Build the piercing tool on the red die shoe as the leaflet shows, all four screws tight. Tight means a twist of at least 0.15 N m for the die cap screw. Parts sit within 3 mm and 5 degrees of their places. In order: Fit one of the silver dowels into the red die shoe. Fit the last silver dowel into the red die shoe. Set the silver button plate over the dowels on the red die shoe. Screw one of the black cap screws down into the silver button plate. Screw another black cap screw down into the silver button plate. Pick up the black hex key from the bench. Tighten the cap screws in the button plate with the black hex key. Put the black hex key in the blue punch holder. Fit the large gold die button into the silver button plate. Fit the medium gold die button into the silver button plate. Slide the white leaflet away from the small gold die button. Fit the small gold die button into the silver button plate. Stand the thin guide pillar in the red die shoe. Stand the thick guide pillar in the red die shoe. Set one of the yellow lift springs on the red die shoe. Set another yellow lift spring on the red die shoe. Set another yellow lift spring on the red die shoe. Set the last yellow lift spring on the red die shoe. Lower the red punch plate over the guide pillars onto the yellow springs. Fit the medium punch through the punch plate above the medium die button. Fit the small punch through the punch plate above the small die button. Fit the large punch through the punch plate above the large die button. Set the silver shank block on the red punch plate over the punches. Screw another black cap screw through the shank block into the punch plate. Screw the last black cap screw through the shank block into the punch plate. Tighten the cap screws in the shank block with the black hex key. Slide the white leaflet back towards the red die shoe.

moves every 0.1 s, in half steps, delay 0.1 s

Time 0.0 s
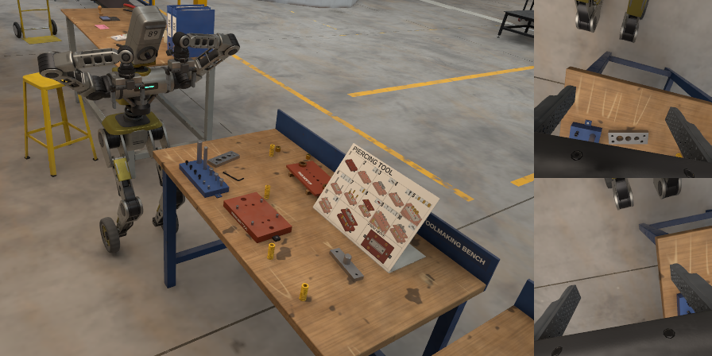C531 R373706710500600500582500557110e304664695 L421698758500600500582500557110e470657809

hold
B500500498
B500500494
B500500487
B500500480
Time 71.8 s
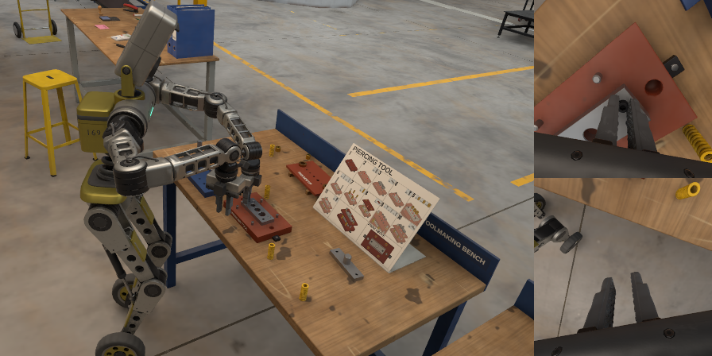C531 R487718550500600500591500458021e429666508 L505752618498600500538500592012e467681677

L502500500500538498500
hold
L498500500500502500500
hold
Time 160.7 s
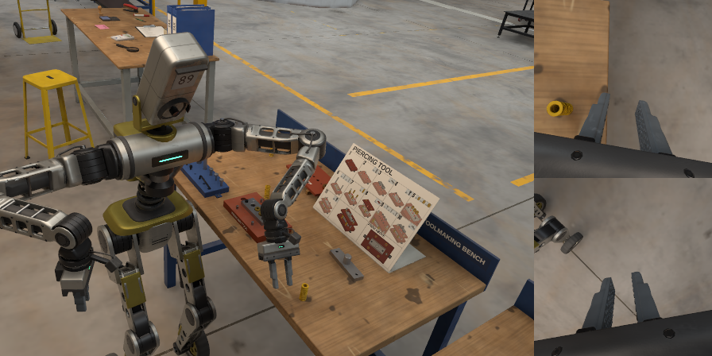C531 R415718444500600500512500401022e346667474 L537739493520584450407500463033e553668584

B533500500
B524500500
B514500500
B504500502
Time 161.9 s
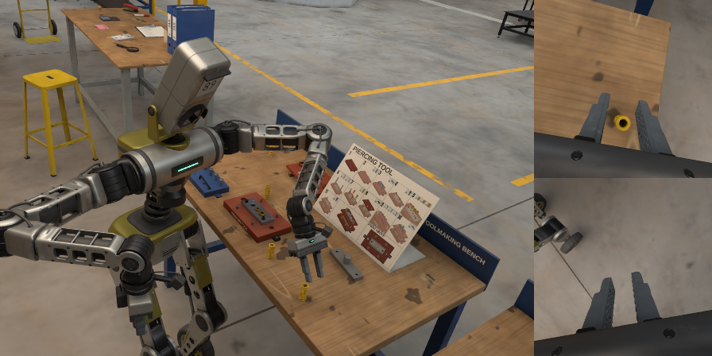C531 R453718433500600500535500406022e379667446 L561739509531584456418500443033e559668596

B500500574
B500500572
B500500568
B500500562
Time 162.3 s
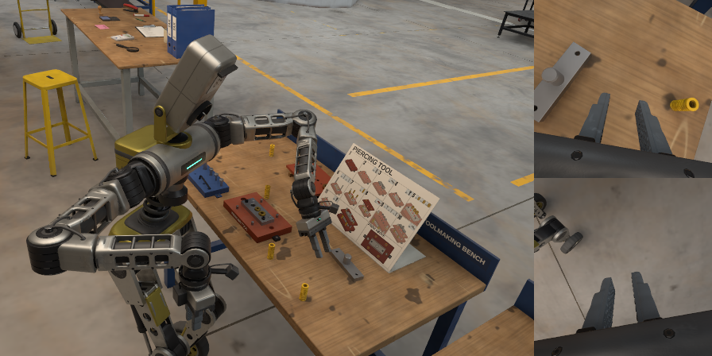C531 R482718440500600500555500417022e407667435 L570739538540584464433500426033e548668622

B500500553
B500500543
R498500498 L500500498 B500500532
B500500519
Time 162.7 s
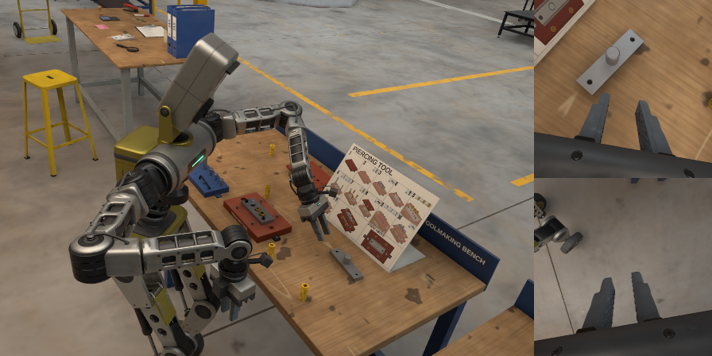C531 R500718448500600500567500426022e429667432 L572739558545584471445500416033e537668640

R498500498 L500500498 B500500507
L501498496
R498500500
L500500500
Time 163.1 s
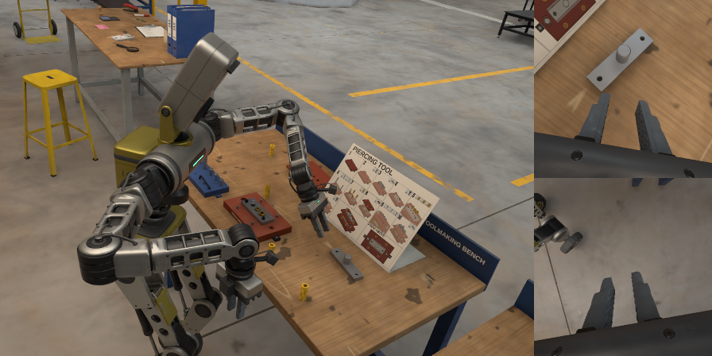C531 R502718449500600500569500428022e433667431 L572739560546584472447500415033e534668643

hold
hold
L500496500500500500517
L500478502496502499500
L499456508490502498500
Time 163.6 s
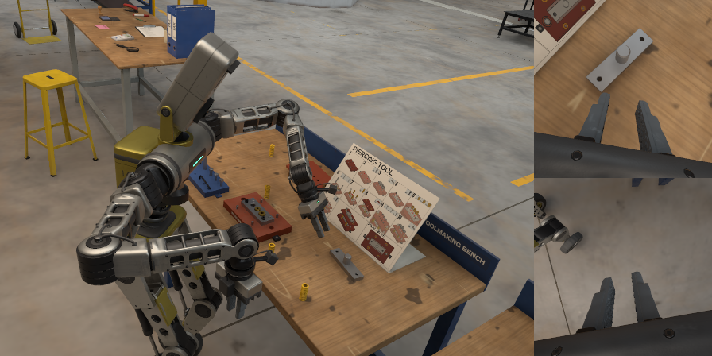C531 R502718449500600500569500428022e432667431 L572738560546584472447500415047e534668643

L497436532484504498500
L497424560478506497500
L495434586474506496500
L492452604475506494500
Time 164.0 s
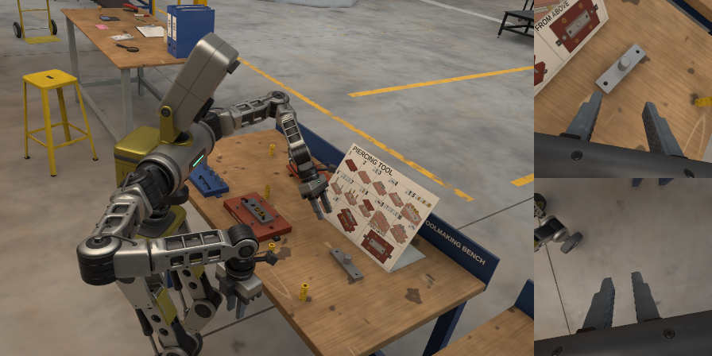C531 R502718449500600500569500428022e433667431 L572723570547578459444490418050e525666657

L490470614477506494500
L492482618478506497500
L491490620480506497500
L491494622481506495500
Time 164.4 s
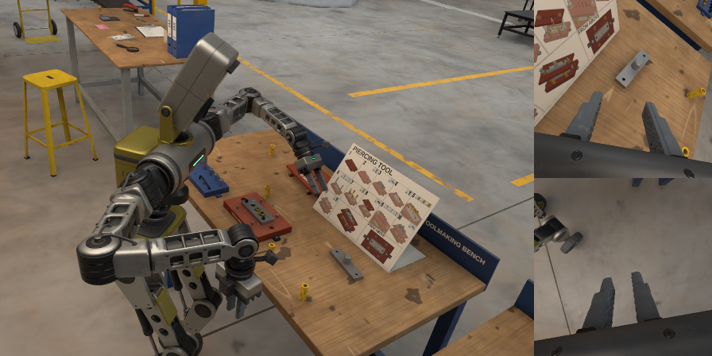C531 R502718449500600500569500428022e432667431 L569717596547568443440477423050e499674679

L491496620481506495500e399538525
L491496620480506497500e417540513
L490496618480508497500e432540506
L489496620481508495500e449536500
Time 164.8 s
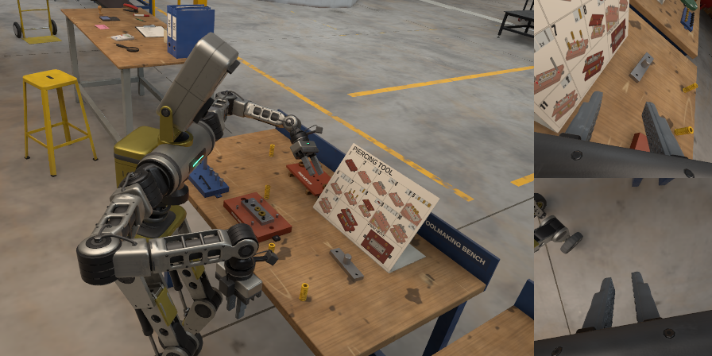C531 R502718449500600500569500428022e432667431 L567716623546557432437467430050e476682686

L497494619479506495500e480530497
L513494613478506497500e509512497
L543496586476508496500
L572496558474508496500
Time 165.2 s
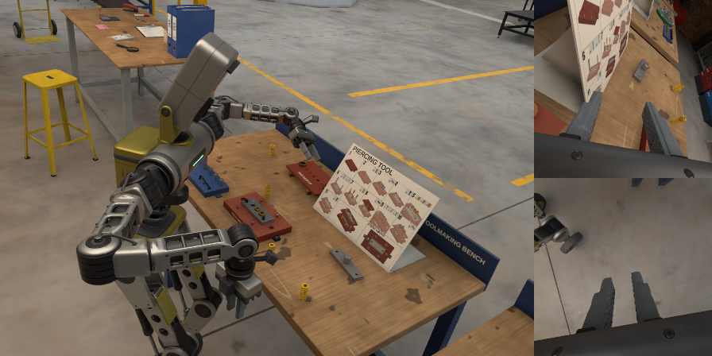C531 R502718449500600500569500428022e432667431 L569715648545542421432458440050e471688685

L583502527479506495500
L581514503483502495500e629430464
Re500504498 L566526492486502496500e615464453
L540536490488502496500e579504460
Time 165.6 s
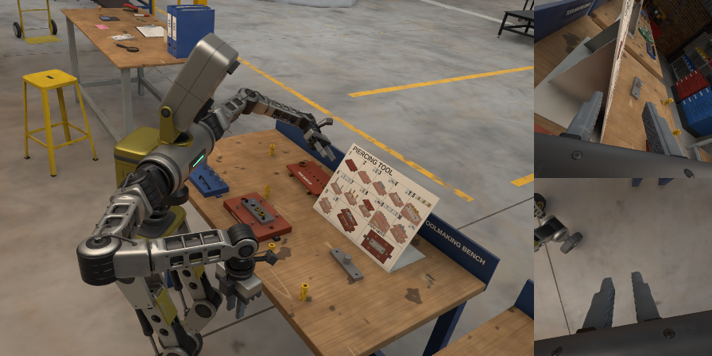C531 R502718449500600500569500428022e432668431 L585717653542528413428452450050e496675681

Re500494500 L519538493490500496500e547520473
L507520497
hold
hold
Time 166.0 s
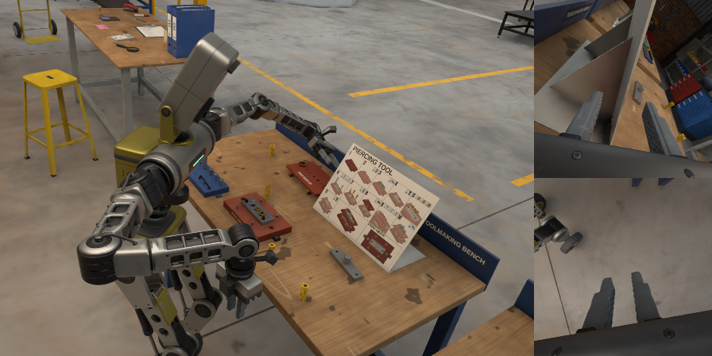C531 R502718449500600500569500428022e433667431 L589722652542522412427451453050e507677675

hold
L507504483
L512508463500500502500
L517510454e507508495
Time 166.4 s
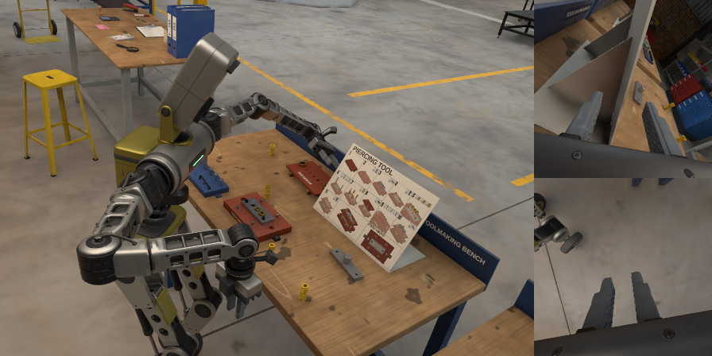C531 R502718449500600500569500428022e433667431 L590723649542522412427450453050e507677675

L519510454e507512495
L519512458500500500500e509512493
L516510464e509510493
L509506479
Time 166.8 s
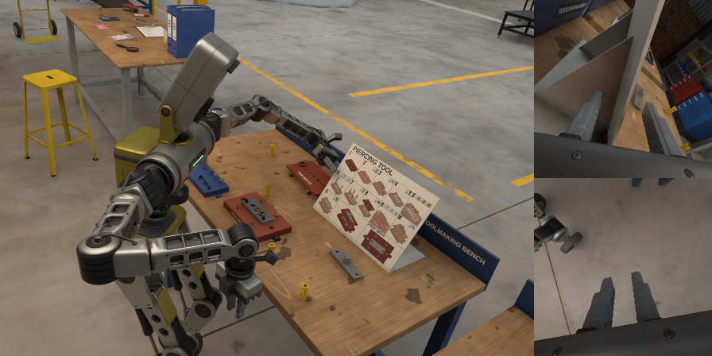C531 R502718449500600500569500428022e433667431 L594725640542523412427450453050e509679673

L503500494
hold
hold
L500500500500500500460
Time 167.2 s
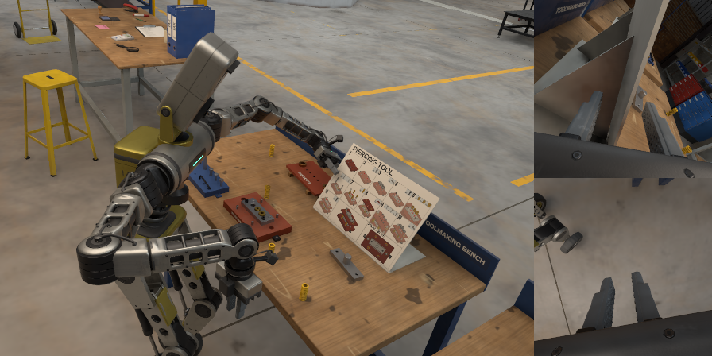C531 R502718449500600500569500428022e433667431 L595725638542522412427450453050e509679673

L500500500500500500460
L500500500500500500460
L500500500500500500483
hold
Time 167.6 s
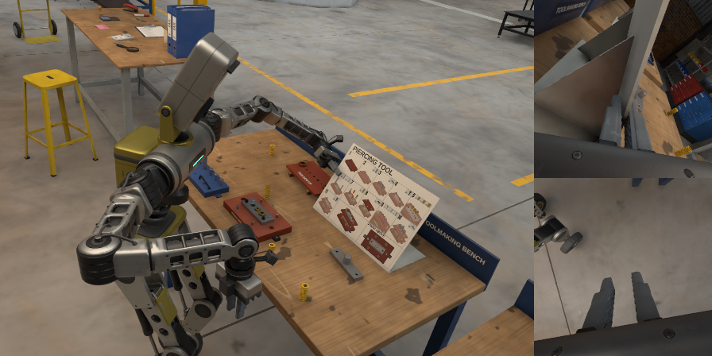C531 R502718449500600500569500428022e432667431 L595725638542522412427450453003e509679673

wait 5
L500502500
hold
hold
L511500483
L521498467
L530498452
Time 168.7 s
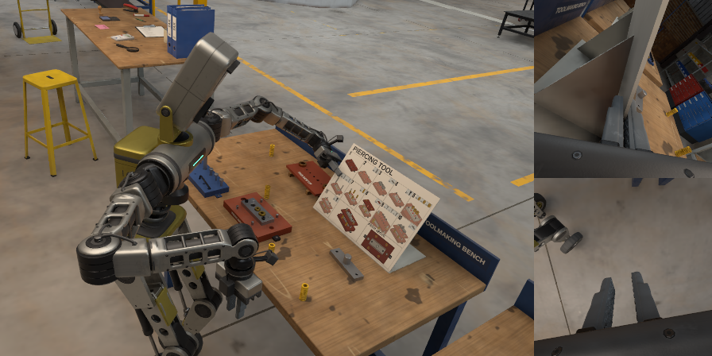C531 R502718449500600500569500428022e433667431 L595725637542522412427450453003e510679673

L535498447
L535498445
L535498447
L535498447
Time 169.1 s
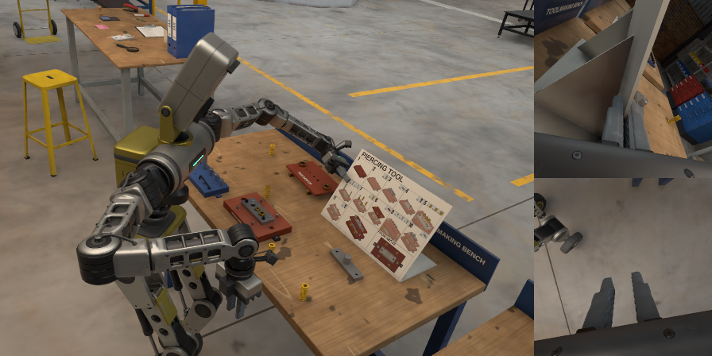C531 R502718449500600500569500428022e432667431 L602725626541523412428450453003e515680668

L535498447
L533498446
L532498448
L530498454
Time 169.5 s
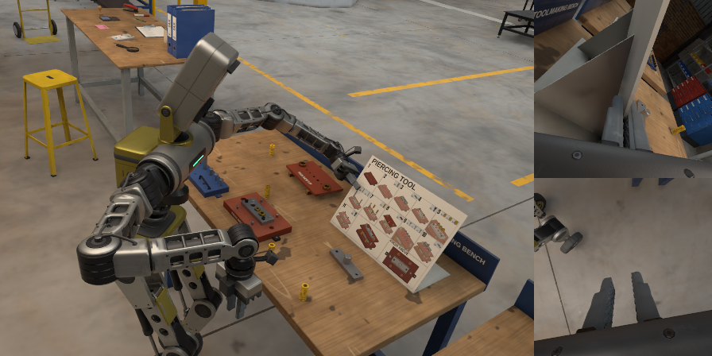C531 R502718449500600500569500428022e433667431 L610725614541524412428450452003e522681661

L522500465
L511500481
L503500494498500498540
L500500500498500500540
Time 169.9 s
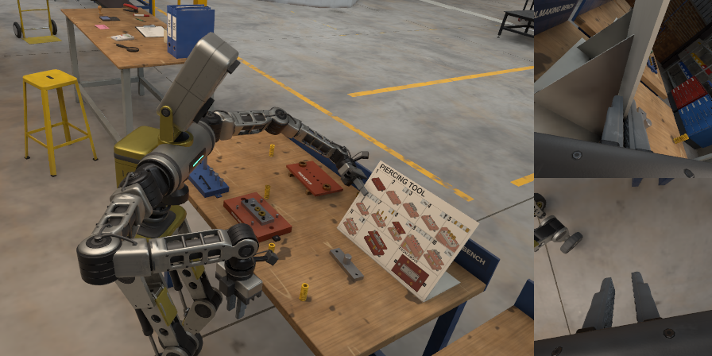C531 R502718449500600500569500428022e433667431 L615725606541523412428450453003e526683656

L500502500498500500527
hold
hold
hold
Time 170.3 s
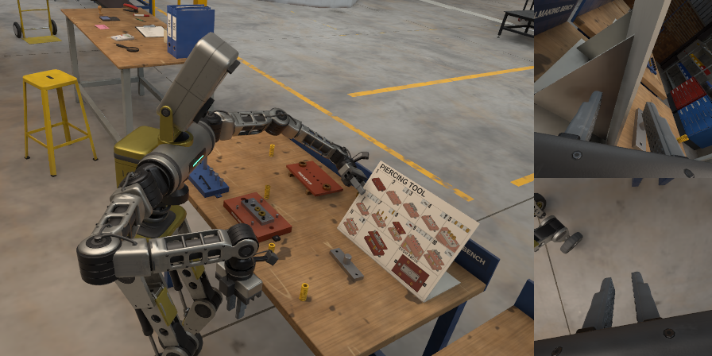C531 R502718449500600500569500428022e432667431 L615725606541522412427450453051e526683656

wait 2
L491496519e496492510
L481490542e486484522
L472484562
L472486575506496501492
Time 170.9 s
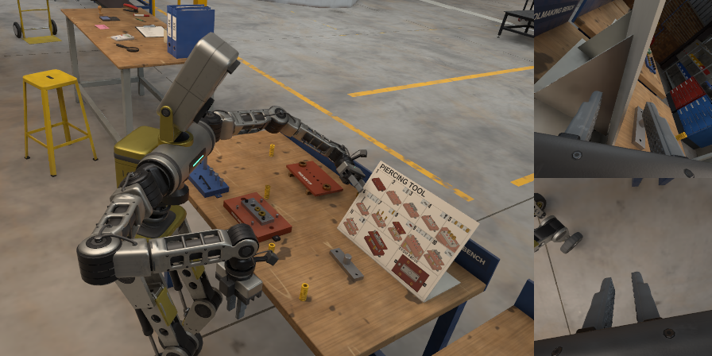C531 R502718449500600500569500428022e433667431 L613724611542522412427450453051e525681658

L493506586523478506500
L516532594542460515500
L532546594553450523500e469470528
L540552591557444525500
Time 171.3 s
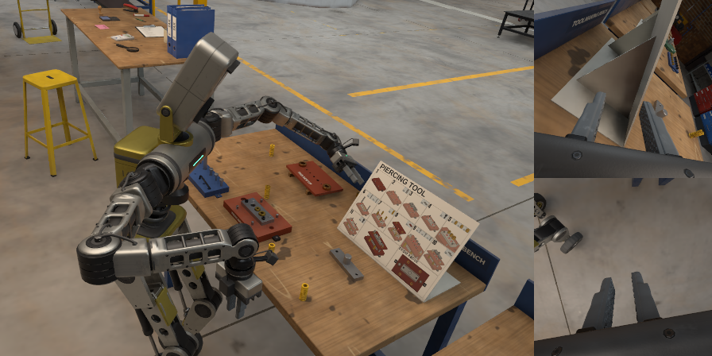C531 R502718449500600500569500428022e433667431 L611726629553539425439456434043e516676668

L538546583549448524500
L531538572541456525500e534458463
L526536567536458526500e542472454
L522546564534460526500e551494445
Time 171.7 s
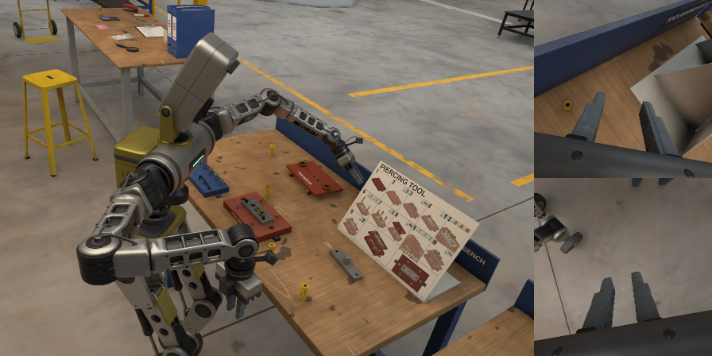C531 R502718449500600500569500428022e432667431 L619736648563571469477479405043e518668665

L521560560532462525500e554522438
L512564538522474518500e542536450
L504556515509488509500e520540473
L499532504
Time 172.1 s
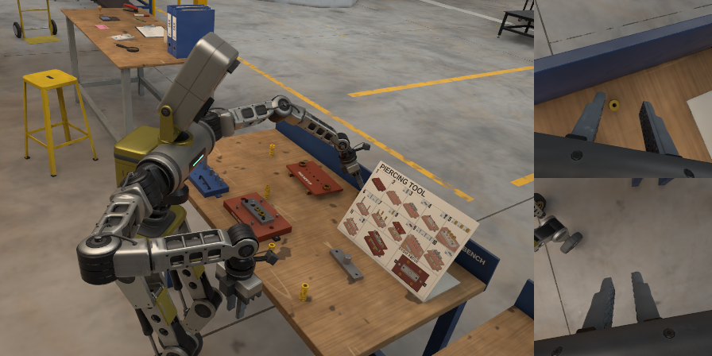C531 R503718449500600500569500428022e433667431 L623748659554584501504499400043e528671654

L498512500
hold
L500502500
hold
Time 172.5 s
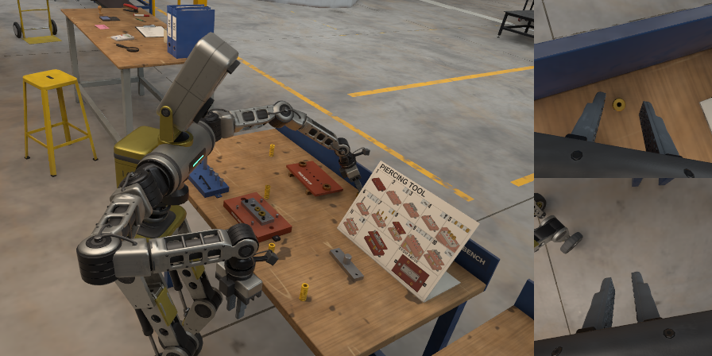C531 R502718449500600500569500428022e432667431 L623752660553585503506500400043e529674653

hold
L504512501
L508524503
L508528503e504536490
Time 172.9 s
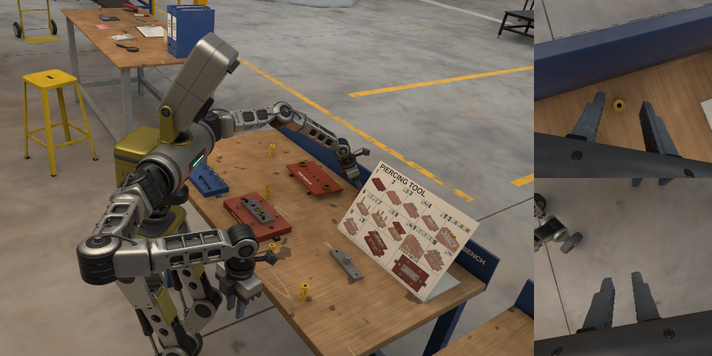C531 R502718449500600500569500428022e432667431 L623753660553585503506500400043e530675652

L504526501e501532494
L500516502
L500504500
hold
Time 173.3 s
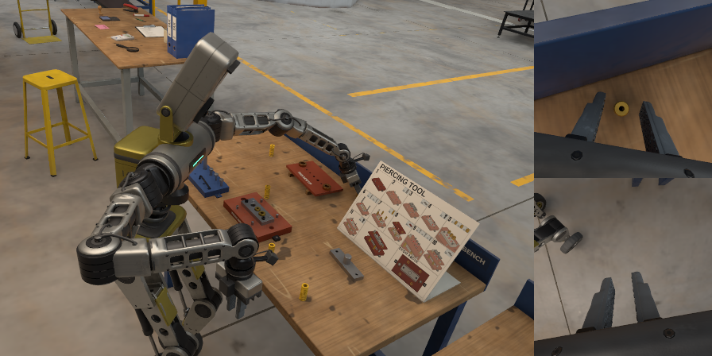C531 R502718449500600500569500428022e432667431 L624758660552585503505500400043e530682650

L500500500500500498460
L500500500500500498460
L500500500500500500472
hold
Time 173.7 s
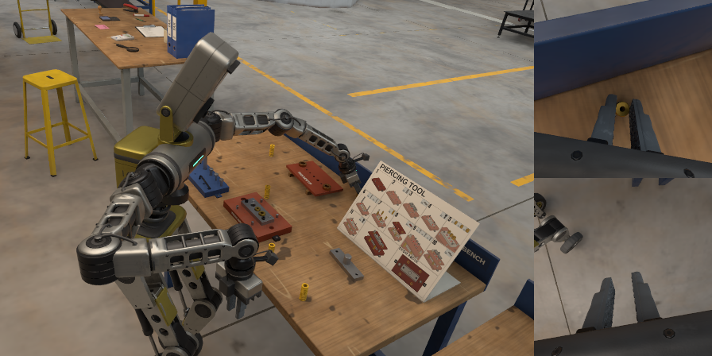C531 R502718449500600500569500428022e432667431 L624758661553585503505500400017e530681651

hold
hold
L500474500
L500444500e488472524
L500410500e478462535
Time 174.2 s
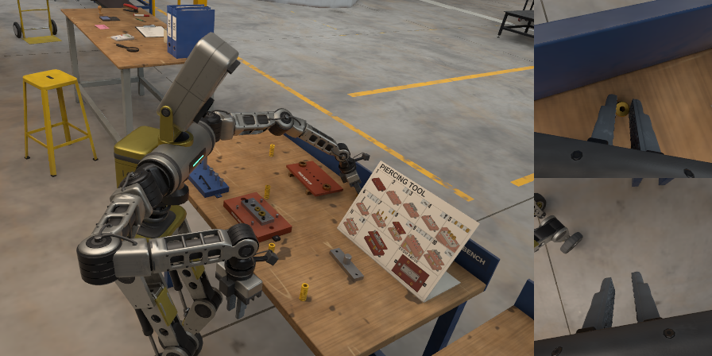C531 R502718449500600500569500428022e432667431 L624756660553585503505500400017e530680651

L500392502e477454533
L500406500e482462522
L500436500e493472509
L500468500e495488505
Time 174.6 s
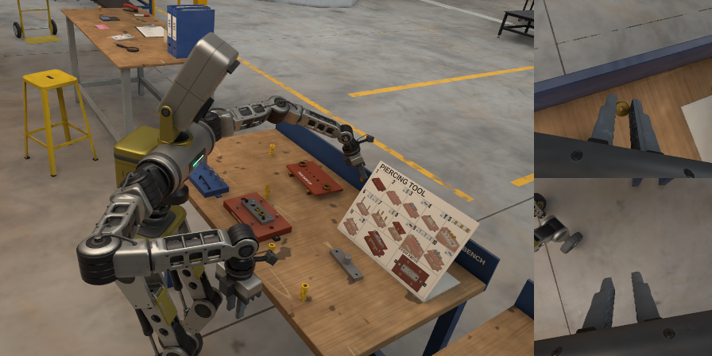C531 R502718449500600500569500428022e433667431 L624735660553585503505500400017e525671658

Le498496502
hold
hold
hold
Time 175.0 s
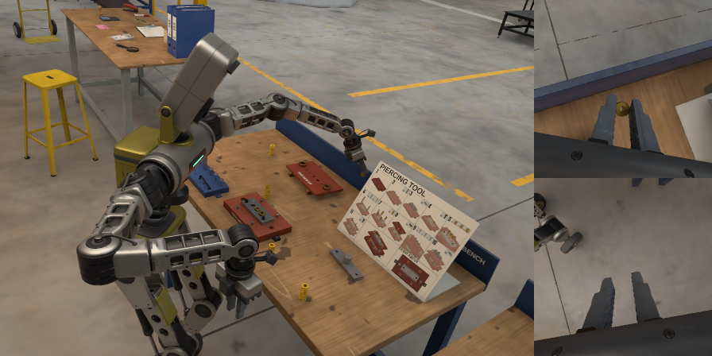C531 R502718449500600500569500428022e433668431 L624732661553585503506500400017e525669658

hold
B500500502
B500500509
B500500520
L499500504 B500500531
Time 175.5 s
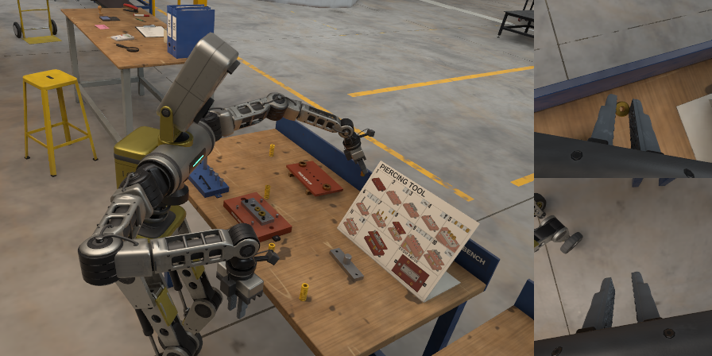C531 R504718450500600500570500428022e434667431 L623731662553585503507500400017e524669659

R502500502 B500500540
L498500502 B500500548
B500500556
L500500502 B500500563
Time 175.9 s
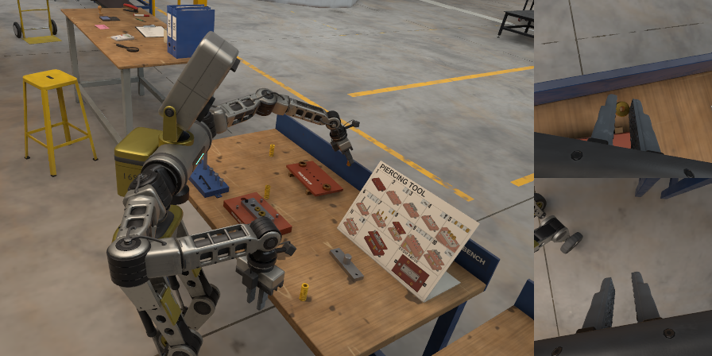C531 R517718459500600500578500437022e450667432 L610731684552585510518500402017e511669669

B500500568
L498500502 B500500573
R502500500 B500500576
B500500577
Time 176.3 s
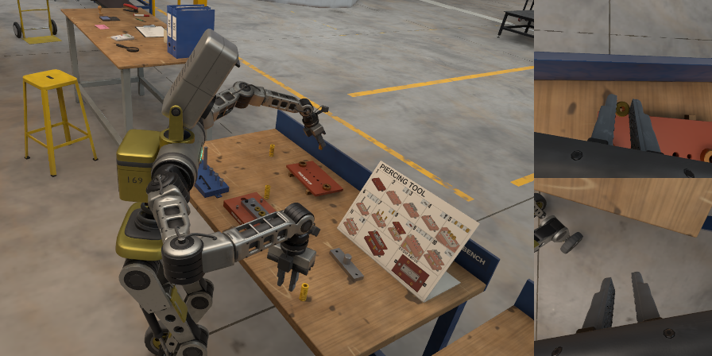C531 R537718477500600500589500455022e477667437 L580732717549585520538500408017e487669682

B500500577
L500500500 B500500576
B500500573
B500500569
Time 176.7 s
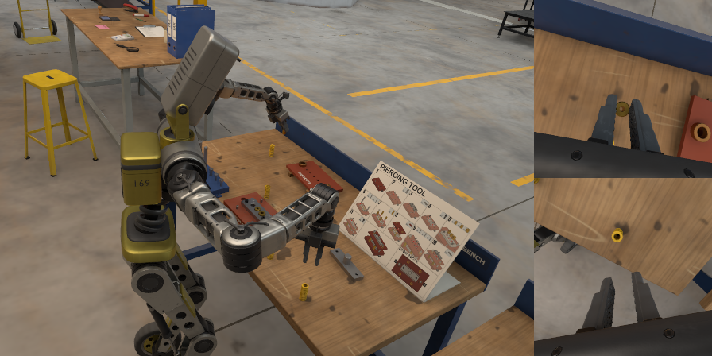C531 R554718503500600500597500477022e506667450 L539731747543585531559500420017e457669690

B500500563
B500500557
L502500498 B500500549
R498500498 B500500541
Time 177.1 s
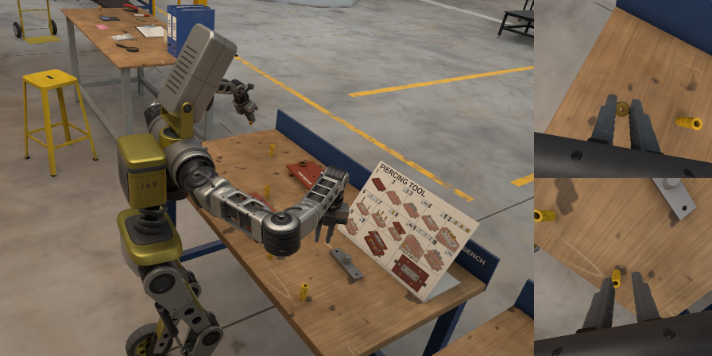C531 R564718528500600500600500497022e527667466 L500732763536585539574499433017e431669691

B500500532
L502498500 B500500522
B500500511
R500500498 L504500499 B496500503
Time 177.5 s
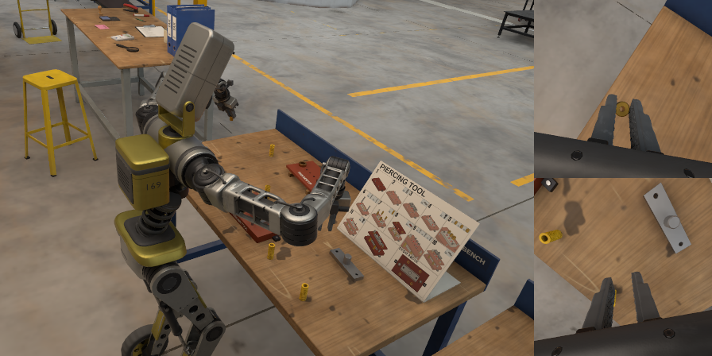C531 R566718541500600500600500508022e536667475 L480732768532585543581499441017e418669690

B487500499
B479500499
B480500500
hold
